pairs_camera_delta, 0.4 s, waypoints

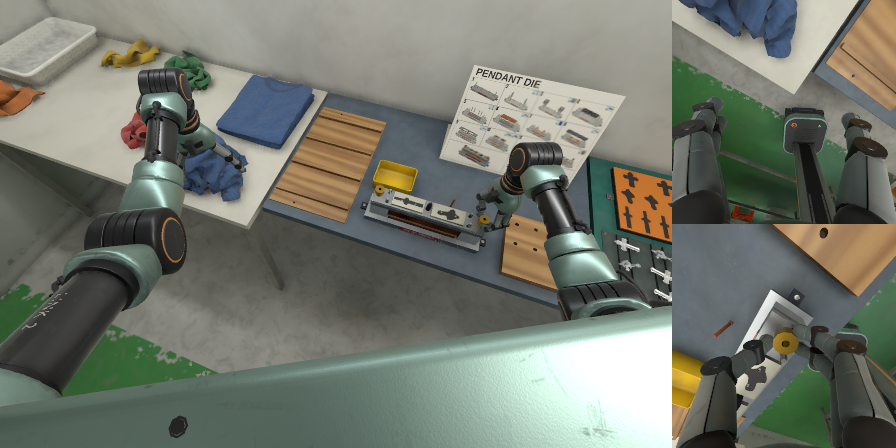R 405 -14 807, 0 50 86, 26 83 -48, 20, tips 0 -19 145, 12 18 147, -12 18 147. L -319 -136 758, 0 50 86, 99 -12 7, 126, tips 0 75 145, 12 -74 147, -12 -74 147. Base. Camera 807, 0 -50 -87

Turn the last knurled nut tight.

R: position x=+0 y=+0 z=+0 rotation rx=-0.1 ry=-7.0 rz=-12.1 grip=+9 thumb thumb_x=+0 thumb_y=-4 thumb_z=+0 index index_x=+0 index_y=+4 index_z=+0 middle middle_x=+0 middle_y=+4 middle_z=+0 | L: position x=+0 y=+0 z=+0 | base forward=+0 left=+0 turn_left=+0.0
